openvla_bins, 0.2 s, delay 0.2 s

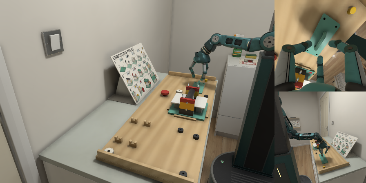R 395 -97 1236, 1 91 42, 92 16 -37, 54, tips 0 -35 153, 31 18 153, -31 18 153. Base. Camera 528, -1 -91 -42

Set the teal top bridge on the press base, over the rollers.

128 137 133 128 128 128 71 128 134 127 120 124 126 135 124 126 128 128 128
